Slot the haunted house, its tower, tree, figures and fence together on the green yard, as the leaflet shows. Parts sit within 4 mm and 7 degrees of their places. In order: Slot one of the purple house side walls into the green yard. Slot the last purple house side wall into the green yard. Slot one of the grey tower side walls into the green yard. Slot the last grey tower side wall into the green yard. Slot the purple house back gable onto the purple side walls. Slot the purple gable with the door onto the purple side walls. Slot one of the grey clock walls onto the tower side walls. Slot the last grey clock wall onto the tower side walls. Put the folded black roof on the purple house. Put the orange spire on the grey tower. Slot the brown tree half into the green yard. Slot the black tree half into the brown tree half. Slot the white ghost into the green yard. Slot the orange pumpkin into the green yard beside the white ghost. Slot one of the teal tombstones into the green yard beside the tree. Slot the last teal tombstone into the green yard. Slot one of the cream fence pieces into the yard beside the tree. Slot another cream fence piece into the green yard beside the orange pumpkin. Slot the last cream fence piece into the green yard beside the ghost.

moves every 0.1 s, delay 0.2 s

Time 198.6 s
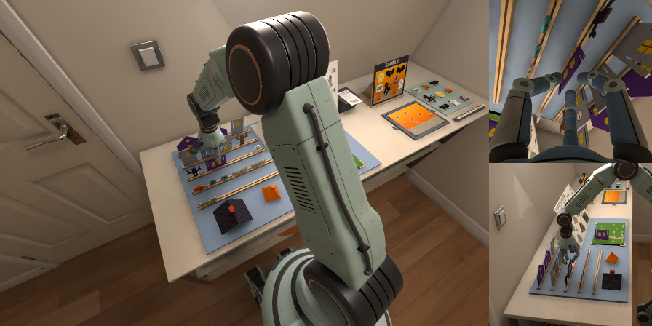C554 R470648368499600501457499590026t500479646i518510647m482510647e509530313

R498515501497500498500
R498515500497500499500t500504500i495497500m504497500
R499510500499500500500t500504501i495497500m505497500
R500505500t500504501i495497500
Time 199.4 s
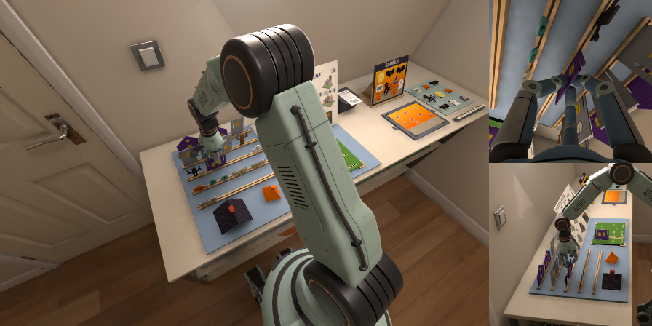C554 R469654369501600497457503590006t500488647i508505647m491505647e506534316

R500499500t500507496i492494494m508495495
R500494500t500518489i479487483m520488484
R501485500t500528482i469481472m529482473
R506472501500498500500t500529480i466480468m531481469
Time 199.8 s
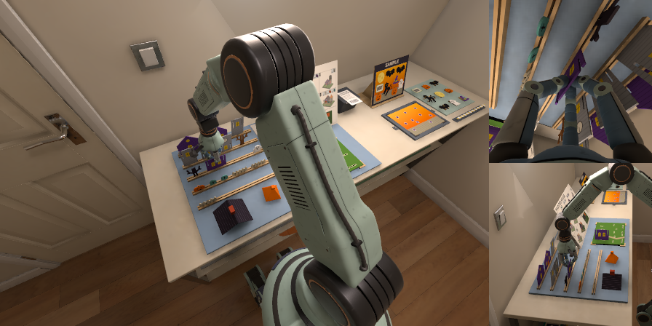C554 R469653368501600497457503590000t500490647i506504646m494504646e507534316

R513462502500495500500
R525462503500490500500i468481469
R536467505500485500500
R542474506500483500500
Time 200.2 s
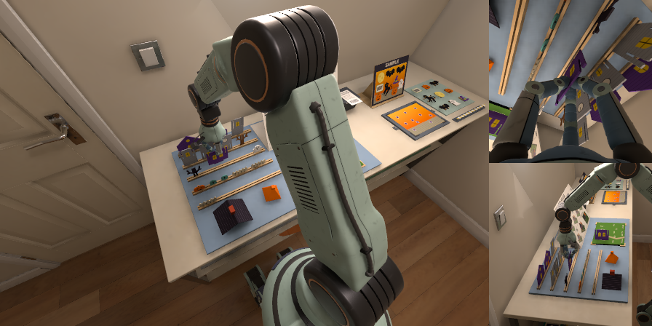C554 R475639369501600498449502586000t500491646i505503646m495504645e513526310

R545480507500482500500
R546486506500482500500
R545490506500482500500
R546492507500482500500
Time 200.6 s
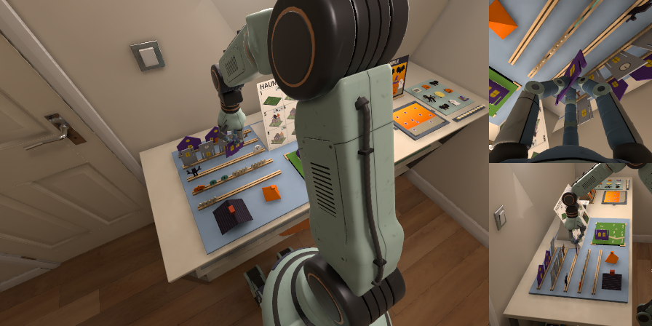C554 R494630372501600499428501570000t500491646i505504646m495504645e523519305

R546494507500482500500
R546496507500481499500
R546497507500481499500
R545498506500482500500
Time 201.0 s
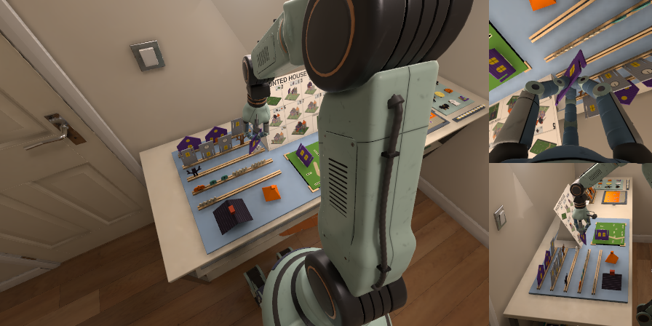C554 R515627375501600499412501547000t500491646i505504646m495504645e531516304

R545499506500482500500
R546499507500481500500
R546500507500481500500
R545502507501482500500
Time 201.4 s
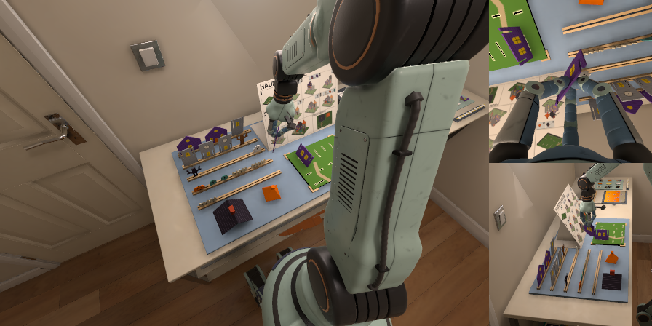C554 R535626377501600499402501521000t500491646i505504646m495504645e537516304

R545504507501482500500
R545505507500481499500
R546507507500481499500
R546511507501482500500
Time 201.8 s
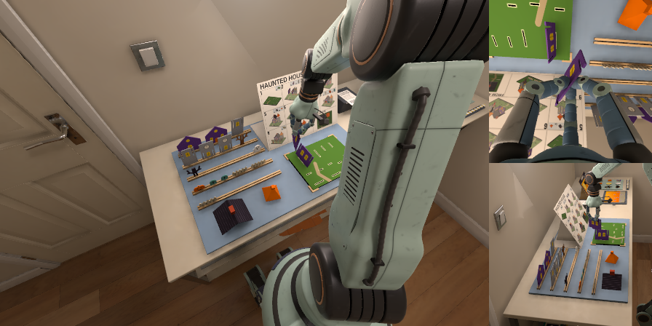C554 R555627380501600500400500493000t500491646i505504646m495504645e544517307

R546515507501482500500
R543522507500482500500
R539530506500484500500
R527533505501489499500
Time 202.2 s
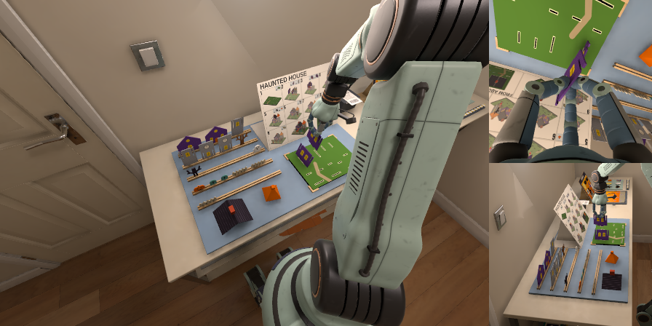C554 R575634383500600500406500467000t500491646i505504646m495504645e553522314

R515533503501494499500
R505525501
R501516500
hold
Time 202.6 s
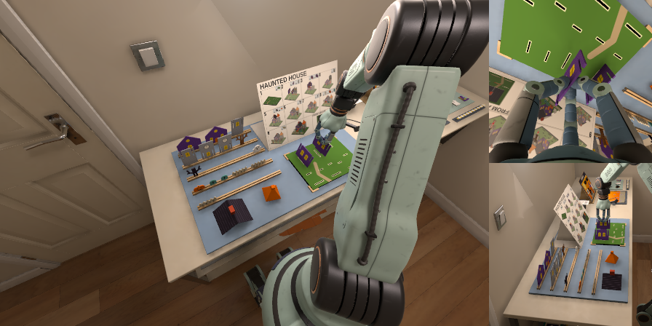C554 R583647384500600501410500457000t500491646i505504646m495504645e558529321

R500502500
hold
hold
R502503502501499500500
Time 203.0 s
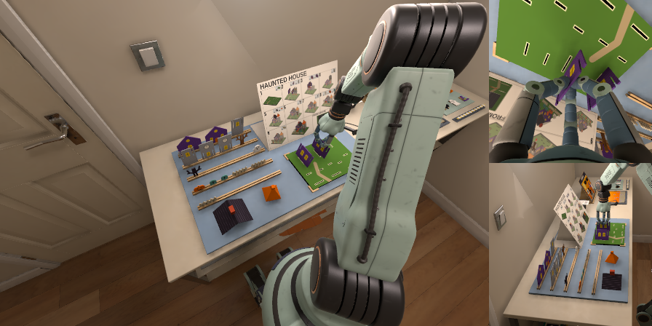C554 R583649384501600501410501457000t500491646i505504646m495504645e558530322

R503506504
R503506503
R501505501500500499500
R500504500
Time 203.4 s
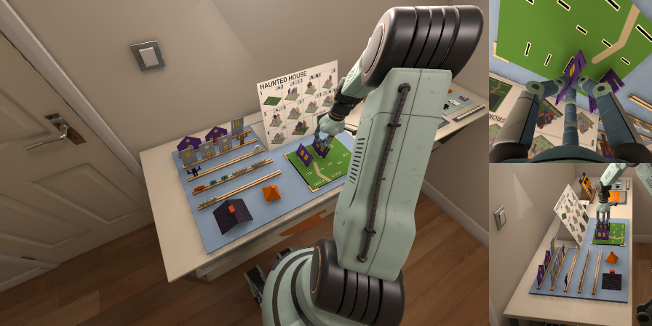C554 R584651385501600502410501456000t500491646i505504646m495504645e559531323

R500504500
R500505500
R500505500
R500503500
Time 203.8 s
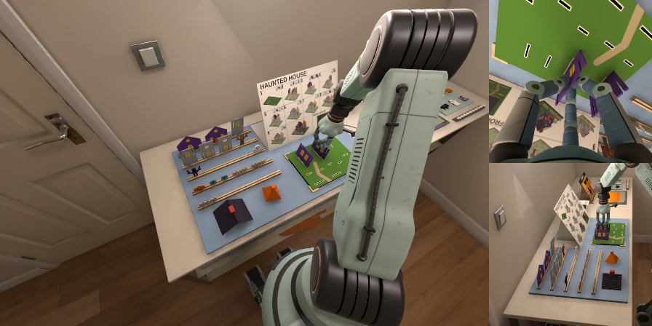C554 R584653385501600502410502456000t500491646i505504646m495504645e559532324

R500501500
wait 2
R501501501t500515492i482489487m517490488
R503500501t500500501i499500500m501500500
R503500502t500498500i502501500m498501500
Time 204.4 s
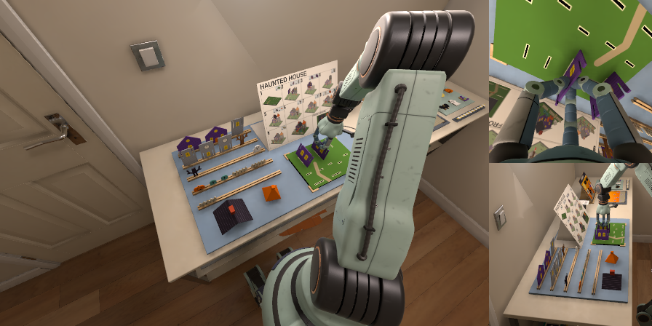C554 R584654385501600502410502456000t500491646i505504646m495504645e559532324

R503501502t500496499i503502499m497502499
R503501501t500490499i510505500m491505500
R502499501t500488499i510505500m490505500
R501493500t500494500i509504501m492504501
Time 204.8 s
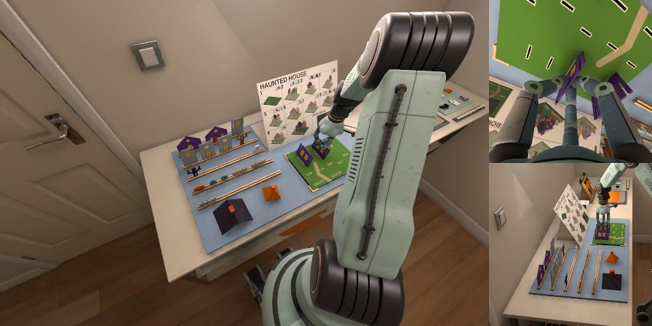C554 R586654386501600502410502456006t500487646i508506646m492506645e560533325

R500487500m495502501
R498480499500501500500
R492474498500503500500
R477472494500508500500
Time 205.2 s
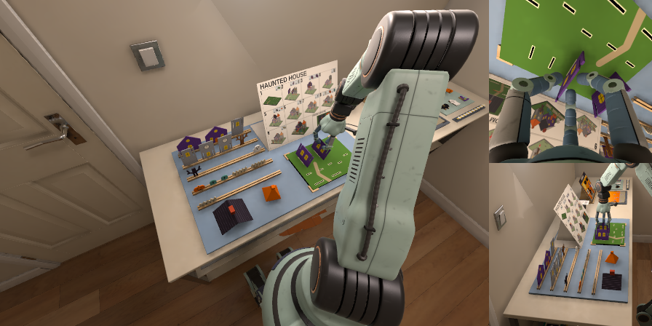C554 R586650386501600502410502456026t500478646i517510647m483510646e559530322

R463473491500514500500
R454479489500518501500
R450487488500519501500
R449493488499519501500
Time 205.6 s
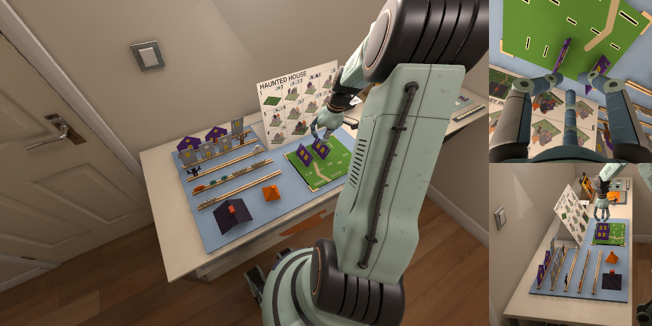C554 R574639383502600502404502470026t500479646i518510647m482510647e551522314

R449496489499519500500
R451498491499519500500
R453499494500520501500
R455499499500520501500
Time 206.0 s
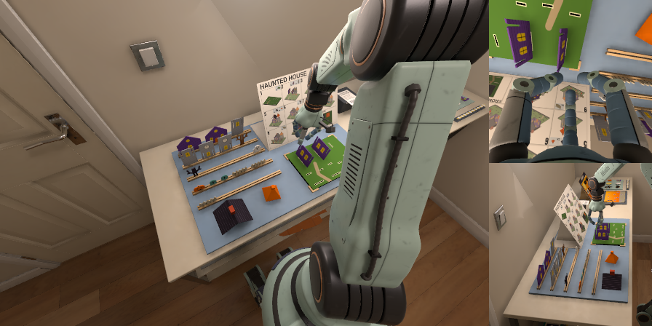C554 R552636378502600501400502499026t500479646i518510647m482510647e542518309

R457498504500519501500
R458498509500519501500
R460499513500519501500
R462499519500520501500
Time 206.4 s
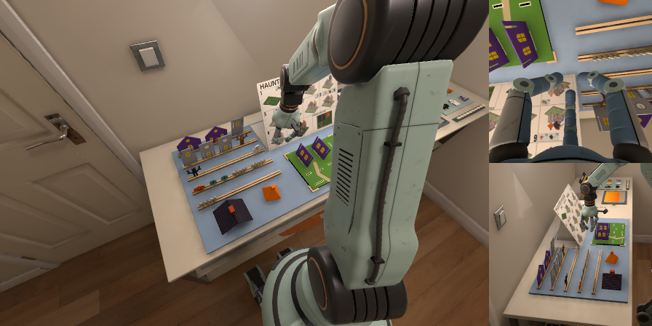C554 R532635379501600501404501528026t500479646i518510647m482510647e535519309

R464499523500520501500
R466499527500519501500
R466498531500519501500
R468499535500519501500
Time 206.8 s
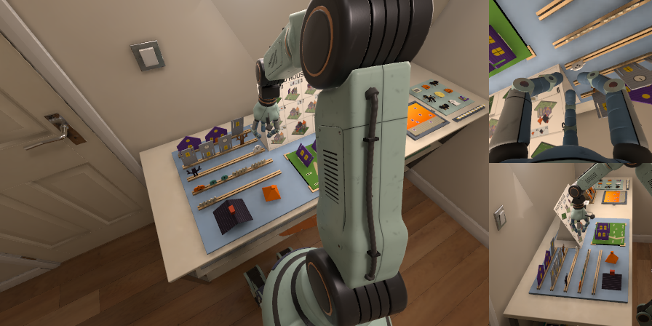C554 R516634387501600501416500555026t500479646i518510647m482510647e529525316

R470499537500519501500
R470500538501519501500
R471501538501519500500
R473504535501518500500
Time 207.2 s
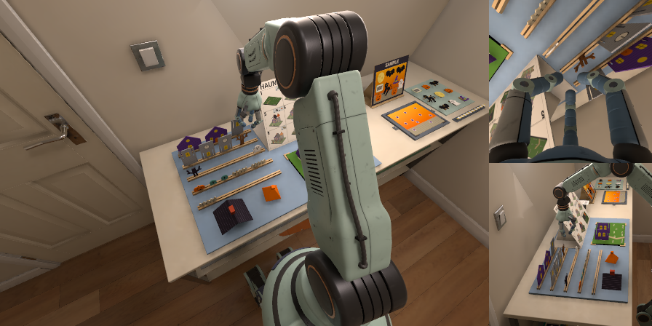C554 R502634403500600500435500576026t500479646i518510647m482510647e523538327

R477506530501515501500
R486508518501508501500
R495510506
R500506500
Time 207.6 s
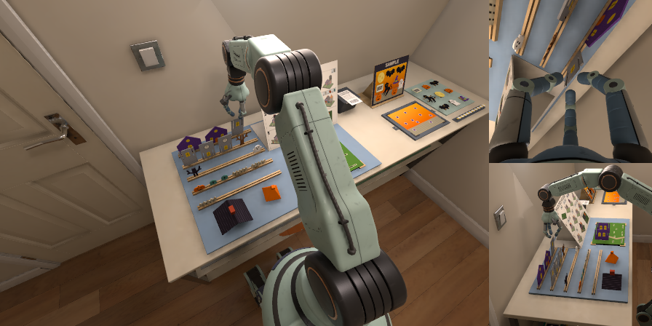C554 R491636417500600500456500590026t500479646i518510647m482510647e518554336

hold
R500500500500500500500
hold
hold
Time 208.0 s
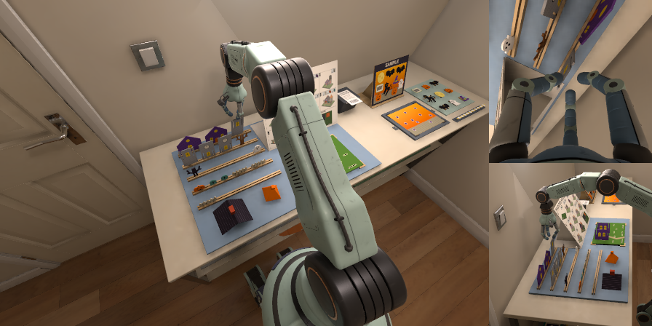C554 R491638417500600501456499590026t500479646i518510647m482510647e517554337

R503508497502500501500t500504500i495497500m504497500
R505515495504500502500
R504515496t500504501i495497500m505497500
R501511499t500504501i495497500m505498500
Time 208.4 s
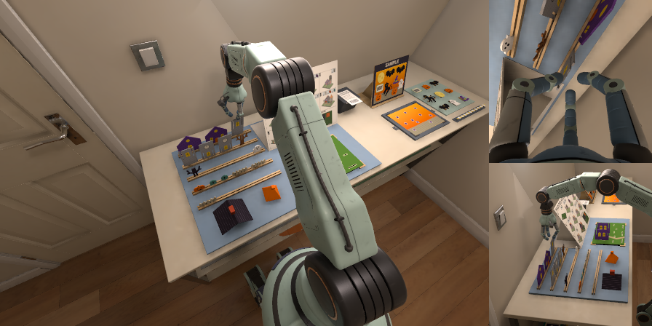C554 R492641417499600502456497590022t500481646i516509647m484509647e518552335

Rt500505500i495497500m505498500
Rt500506500i495497500m505497500
R500500500t500506500i495497500m505497500
Rt500506500i495497500m505497500
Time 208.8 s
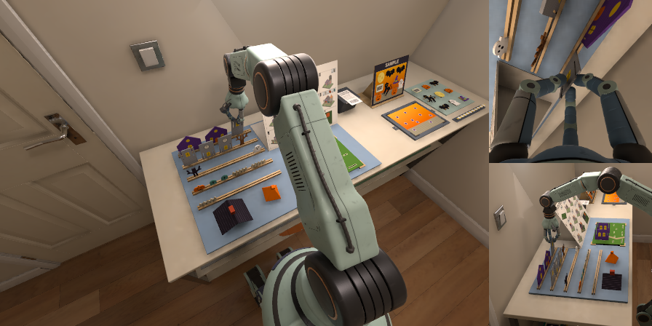C554 R492644416498600504456495590010t500486647i510506647m489506647e518552335

Rt500502499i498499499m504498499
R500499500t500512493i486491490m514491490
R500493500t500522485i474483477m525484478
R500484499t500529479i467480467m532480468
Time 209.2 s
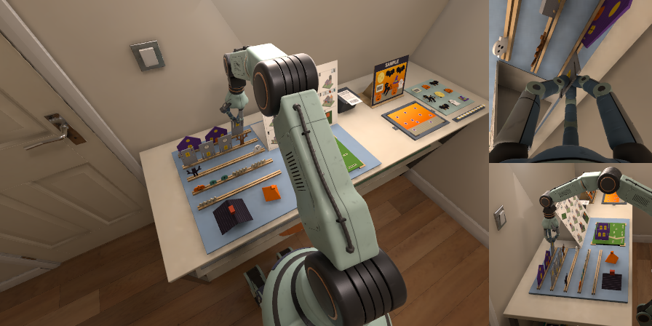C554 R492644416498600504456495590003t500489648i507505648m493505648e518552335

R503469495500498500500t500528480m531481469
R508458489500495500500t500527481i468481469
R516457480500490500500
R523461471500485499500
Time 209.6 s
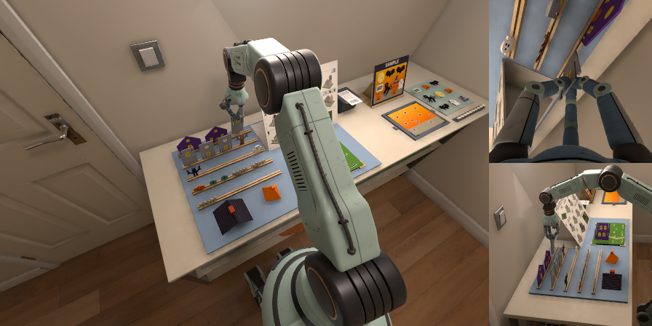C554 R493635415498600504454495589000t500491646i505504646m495504645e520545331

R527469466499483499500
R529477463499481499500
R530483463499480499500
R531486464499481499500
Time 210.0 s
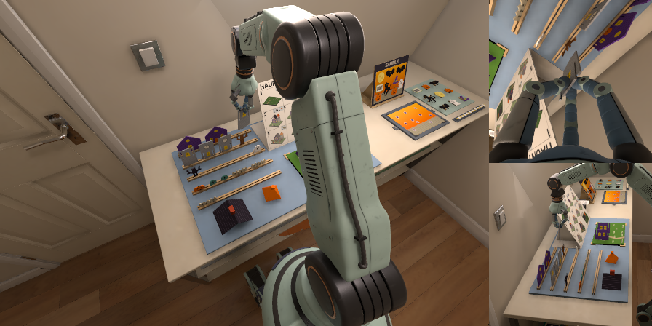C554 R503619402498600504436495577000t500491646i505504646m495504645e527527317

R533488468499481499500
R535488471499480499500
R536488477499480499500
R538488482499481499500
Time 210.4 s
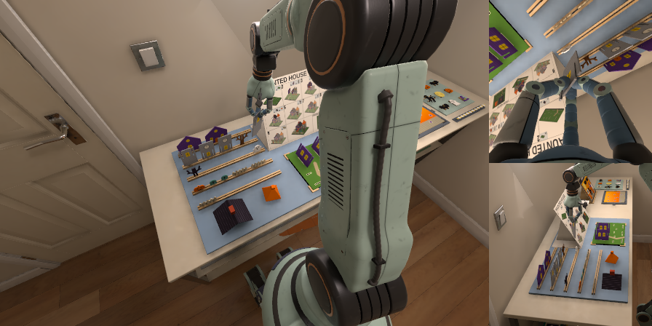C554 R517613387498600503416496554000t500491646i505504646m495504645e533516304

R541488487499481499500
R543488492499481499500
R546488498499481499500
R547489502499481499500
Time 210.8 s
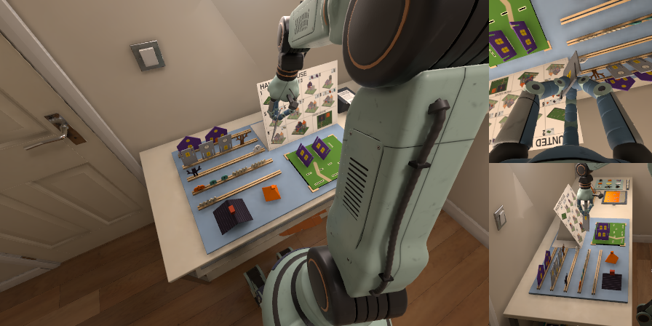C554 R534607379498600502404497528000t500491646i505504646m495504645e539511297

R549489507500481499500
R552489511500481498500
R552492514500481498500
R552498516500481499500
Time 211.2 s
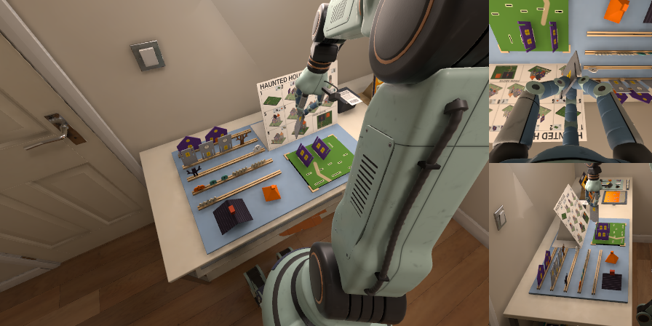C554 R555602381498600501400498500000t500491646i505504646m495504645e544512299

R551508517500482499500
R548519515500483499500
R540532513500486499500
R531542510501489499500
